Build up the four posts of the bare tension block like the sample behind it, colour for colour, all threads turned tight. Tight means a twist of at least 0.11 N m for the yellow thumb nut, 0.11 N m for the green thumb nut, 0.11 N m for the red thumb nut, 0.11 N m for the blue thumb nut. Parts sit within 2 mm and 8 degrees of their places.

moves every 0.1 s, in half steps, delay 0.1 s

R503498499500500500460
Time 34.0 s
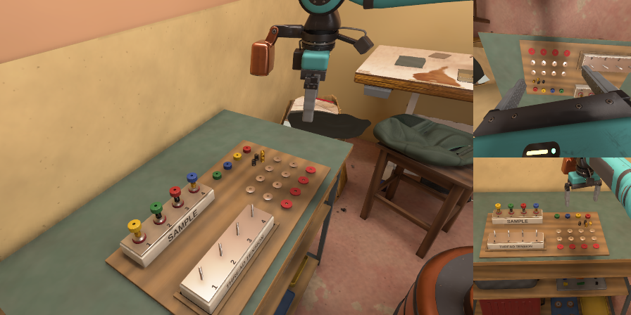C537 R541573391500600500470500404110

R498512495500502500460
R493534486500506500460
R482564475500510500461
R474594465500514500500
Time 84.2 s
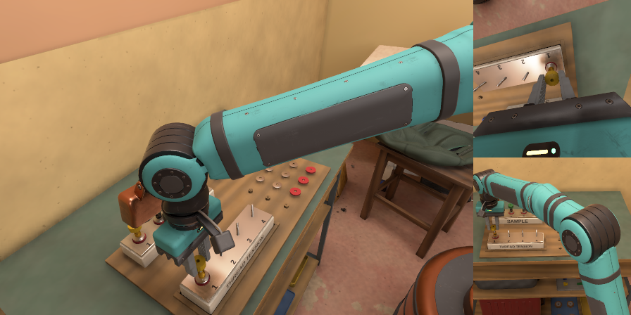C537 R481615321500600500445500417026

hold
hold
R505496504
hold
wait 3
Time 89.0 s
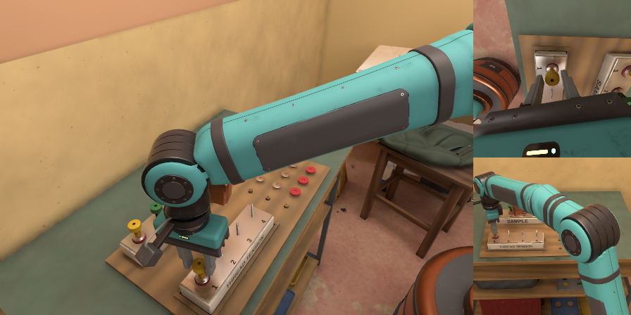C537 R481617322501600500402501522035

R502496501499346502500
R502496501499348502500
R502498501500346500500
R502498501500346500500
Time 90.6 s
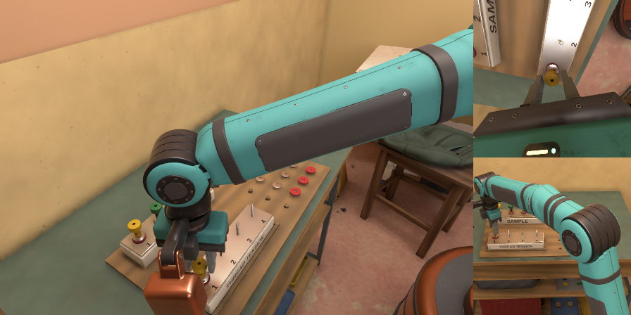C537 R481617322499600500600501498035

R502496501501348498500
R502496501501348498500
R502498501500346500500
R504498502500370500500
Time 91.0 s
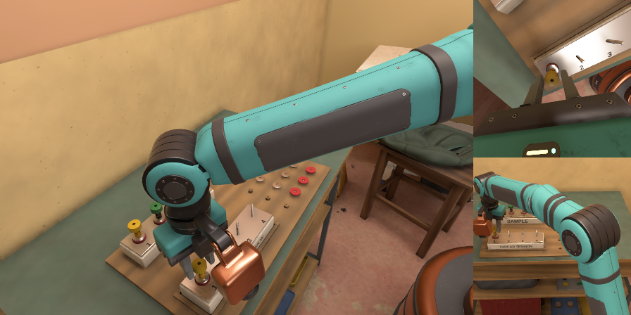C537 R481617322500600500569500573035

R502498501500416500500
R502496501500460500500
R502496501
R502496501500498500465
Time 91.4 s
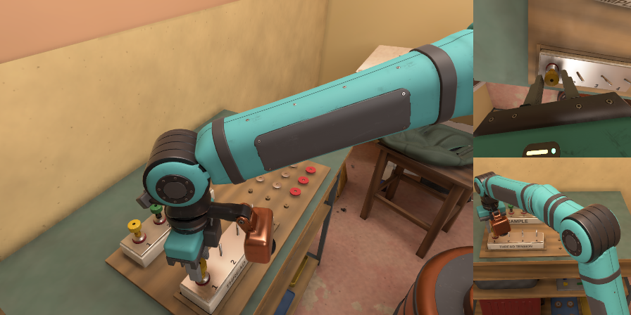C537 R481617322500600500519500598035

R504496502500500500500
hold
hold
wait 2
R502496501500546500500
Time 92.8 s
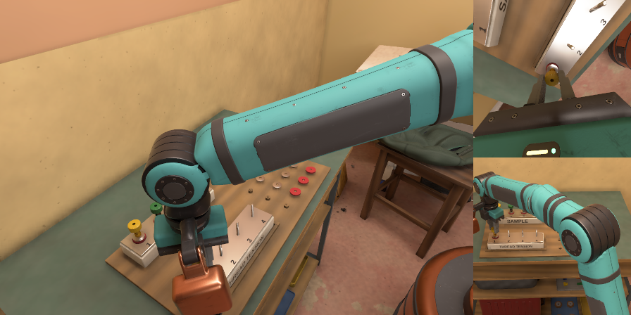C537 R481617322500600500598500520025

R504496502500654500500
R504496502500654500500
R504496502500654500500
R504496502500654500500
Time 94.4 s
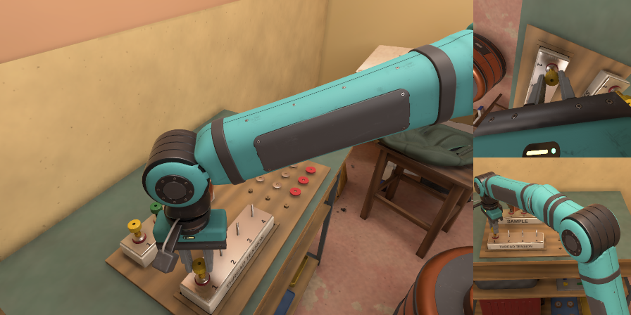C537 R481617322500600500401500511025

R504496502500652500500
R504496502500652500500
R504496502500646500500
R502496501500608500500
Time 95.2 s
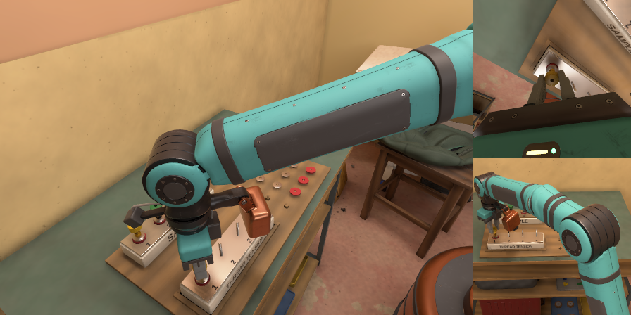C537 R481617322500600500474500597025

hold
R502496501500500500510
hold
hold
hold
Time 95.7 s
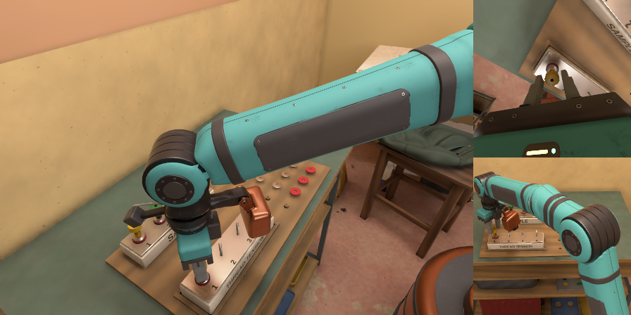C537 R481617322500600500474500597035

R504496502500476500500
R504496502500432500500
R504496502500388500500
R502496501500360500500
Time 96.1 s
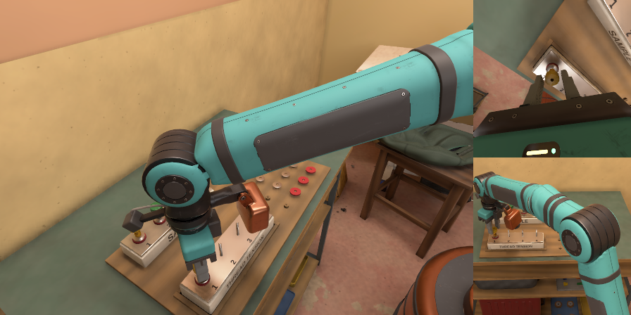C537 R481617322500600500458500591035

R502496501500350500500
R502498501500346500500
R502498501499346502500
R502498501499346502500
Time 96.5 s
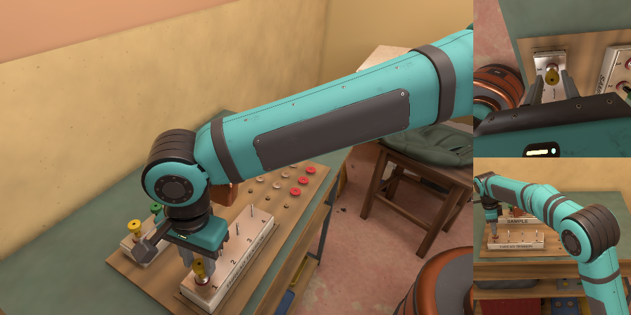C537 R481617322501600500405501532035

R502496501499346502500
R502496501500346500500
R502496501500346500500
R502498501500346500500
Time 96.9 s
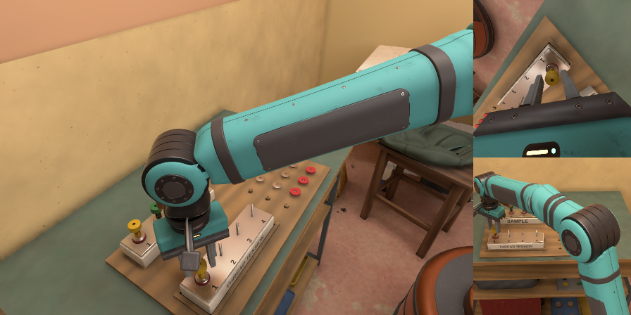C537 R481617322501600500413500451035

R502498501499346502500
R504496502499348502500
R504496502499348502500
R504496502500348500500
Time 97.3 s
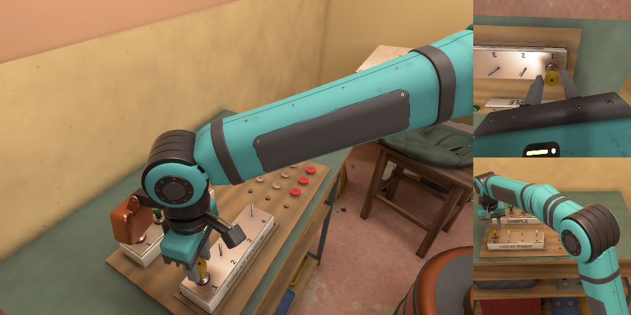C537 R481617322500600500478500403035

R501496503500346500500
R501498503500346500500
R501496503500346500500
R502496501498346499500
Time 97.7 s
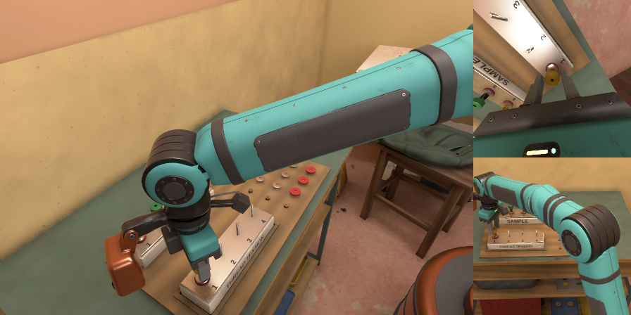C537 R481617322500600501557500418035

R502496501498346499500
R502498501498346499500
R502498501500346500500
R502498501500346500500
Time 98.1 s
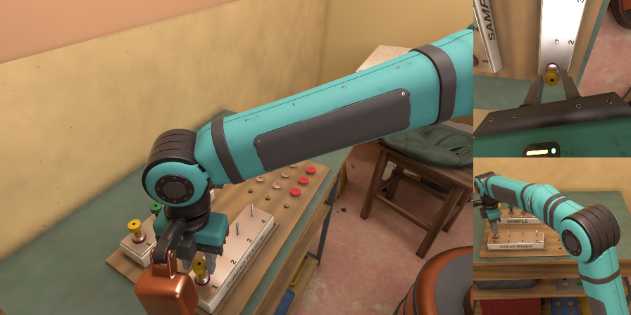C537 R481617322500600500599500488035

R502496501500346500500
R502496501500348500500
R502496501500348500500
R502496501500348500500
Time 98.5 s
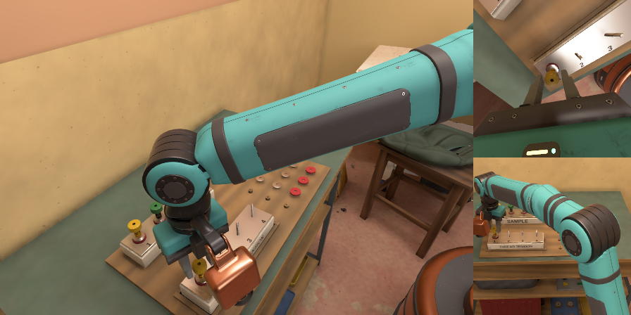C537 R481617322500600500576500565035

R502498501500372500500
R502498501500416500500
hold
R504496502500486500500
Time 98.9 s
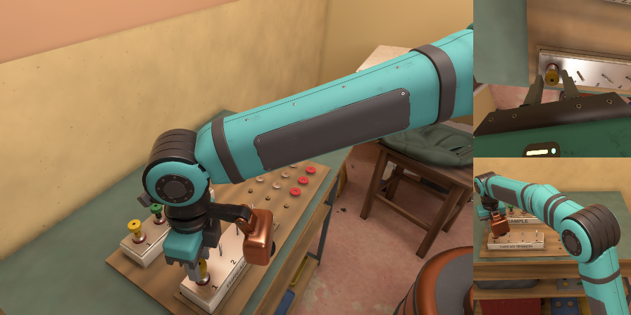C537 R481617322500600500521500598035

R504496502500496500464
hold
hold
hold
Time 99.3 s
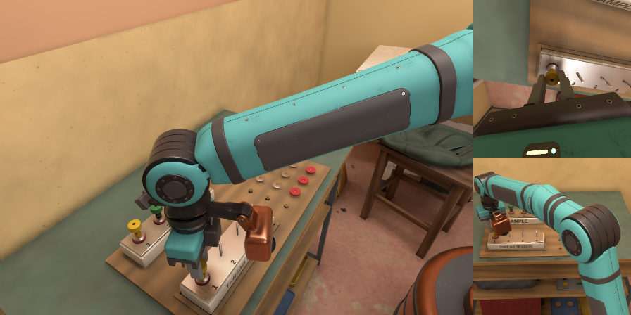C537 R481617322500600500517500599025

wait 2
R502496501500544500500
R502496501500588500500
R502496501500626500500
R502496501500638500500
R502496501500642500500
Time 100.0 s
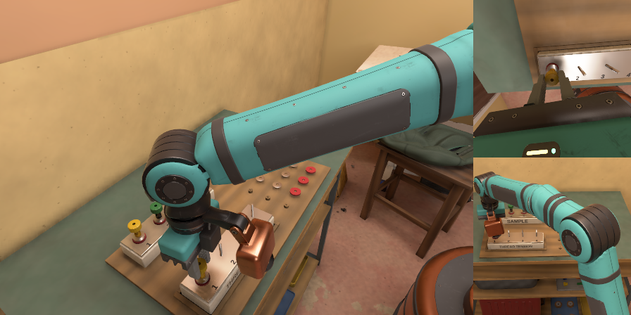C537 R481617322500600500550500587025

R502496501500642500500
R502496501500644500500
R504496502500644500500
R504496502500644500500
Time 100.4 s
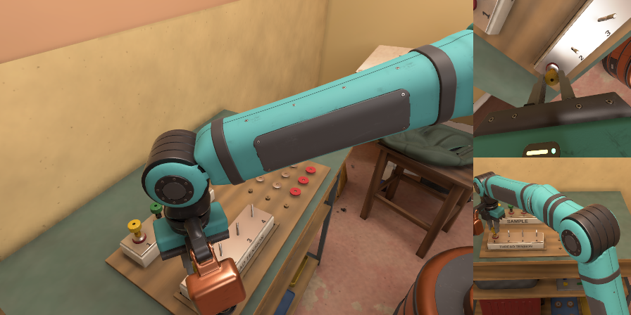C537 R481617322500600500596500527025

R504496502500642500500
R504496502500642500500
R504496502499644502500
R504496502500644500500
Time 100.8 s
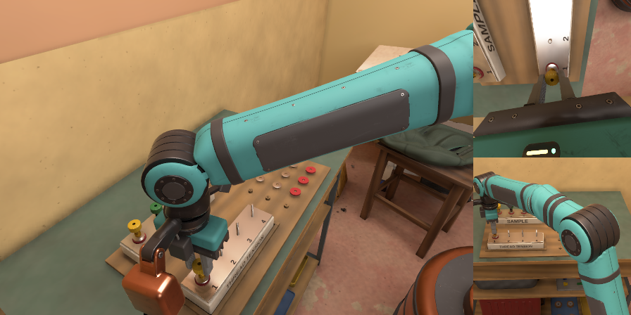C537 R481617322500600500588500452025

R504496502500644500500
R504496502500644500500
R504496502500644500500
R504496502500644500500
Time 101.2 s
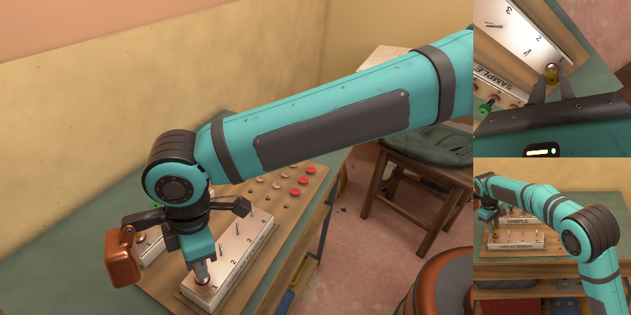C537 R481617322500600500528500404025

R504496502500642500500
R504496502500642500500
R504496502500642500500
R504496502500644500500
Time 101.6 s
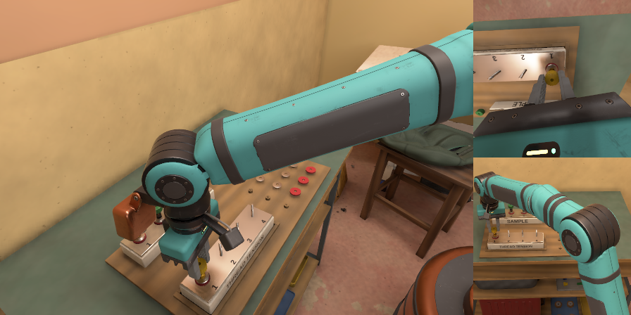C537 R481617322500600500453500412025

R504496502500644500500
R504496502500644500500
R502496501500644500500
R502496501500644500500
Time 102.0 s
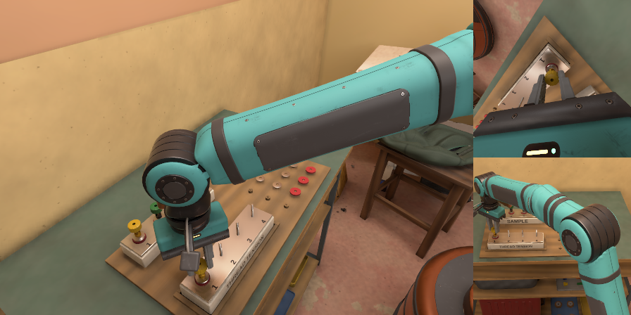C537 R481617322500600500404500471025

R502496501500644500500
R502496501500642500500
R502496501500642500500
R502496501500642500500
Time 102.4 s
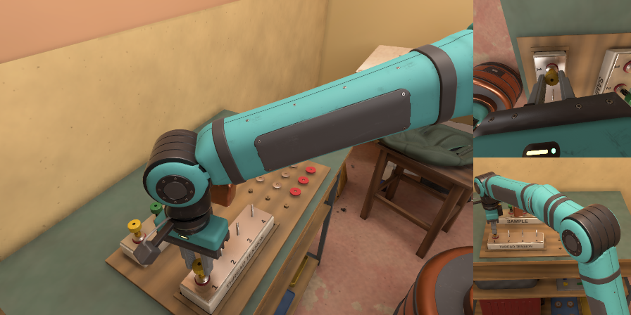C537 R481617322500600500412500547025

R502496501500636500500
R502494501500600500500
R502494501500558500500
hold
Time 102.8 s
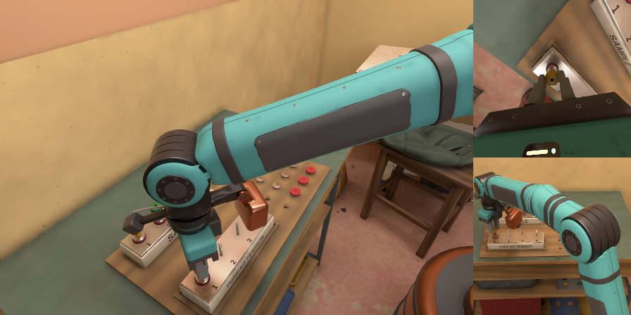C537 R481617322500600500465500594025

hold
hold
hold
R502494501500500500510
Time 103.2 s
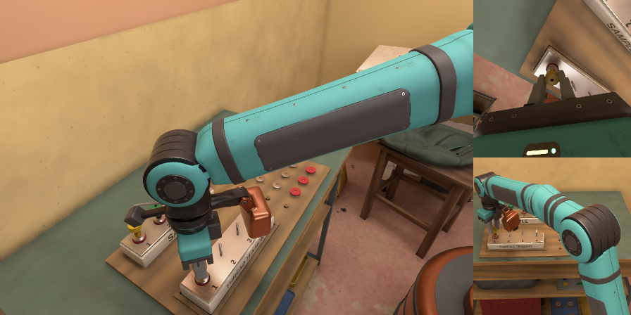C537 R481617322500600500475500597025

hold
hold
hold
R502498501500476500500
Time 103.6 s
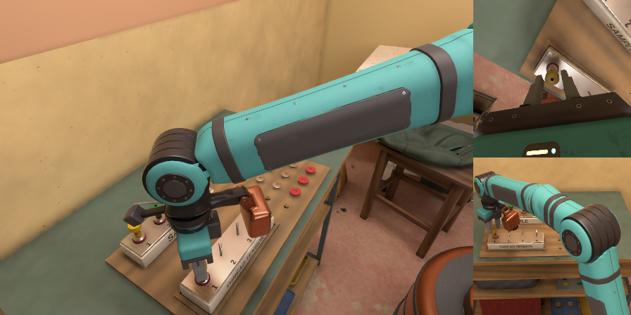C537 R481617322500600500475500597035

R504498502500430500500
R504498502500388500500
R504498502502360501500
R502498501502350501500
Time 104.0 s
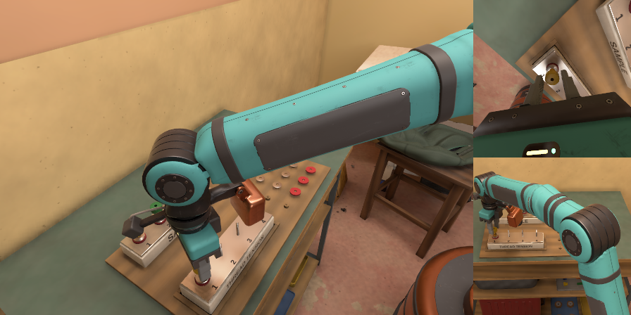C537 R481617322500600500442501581035

R502498501502346501500
R502496501500346500500
R502496501500346500500
R502496501500346500500
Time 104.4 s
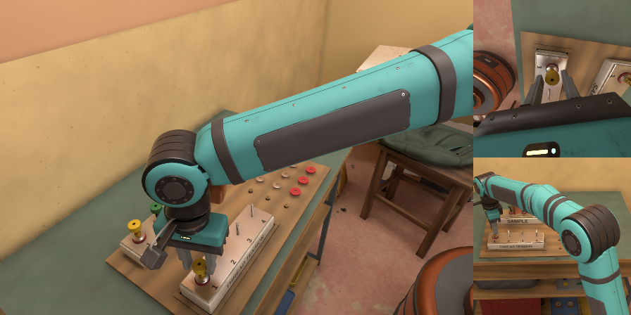C537 R481617322500600500401500512035

R502498501499346502500
R502498501499346502500
R502496501499348502500
R502496501500348500500
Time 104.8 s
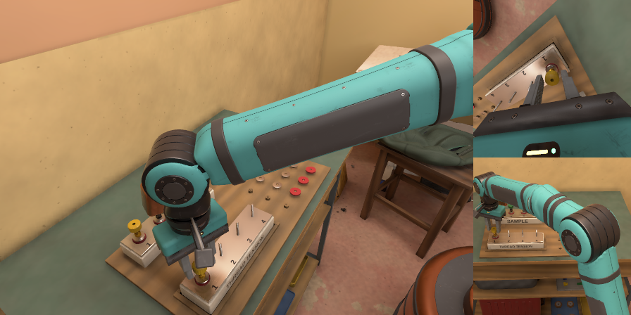C537 R481617322500600500425500434035

R502496501500348500500
R504498502500346500500
R503498503500346500500
R503496503500346500500
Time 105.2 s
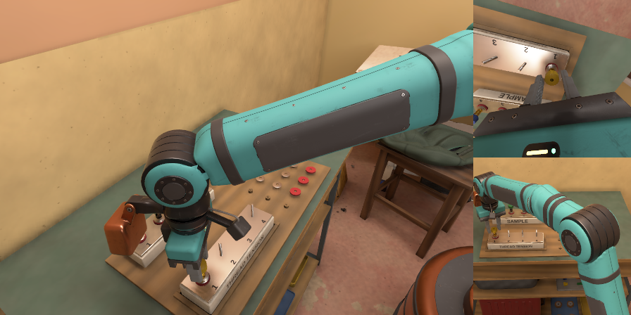C537 R481617322500600500498500400035

R501496503500346500500
R502496501498346499500
R502496501498346499500
R502496501498346499500
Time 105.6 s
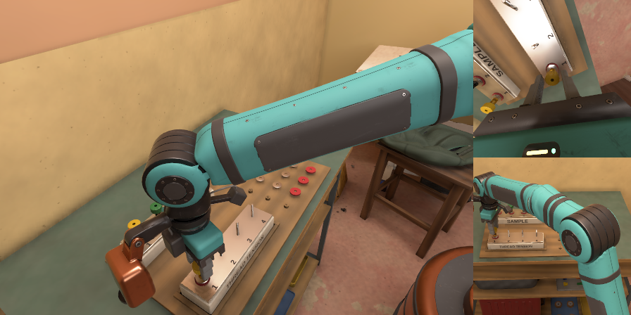C537 R481617322500600501565500424035

R502498501500346500500
R502498501500346500500
R502498501500346500500
R502496501500348500500
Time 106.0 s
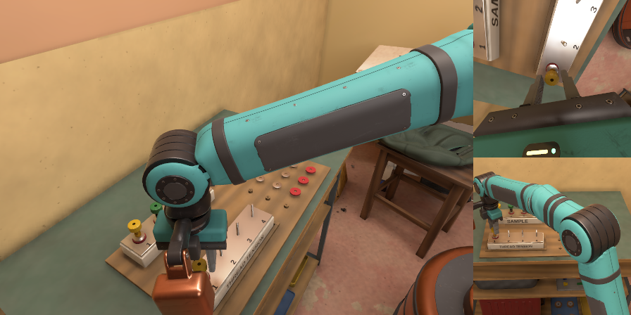C537 R481617322500600500600500508035

R502496501500348500500
R502496501500348500500
R502496501500346500500
R502498501500370500500
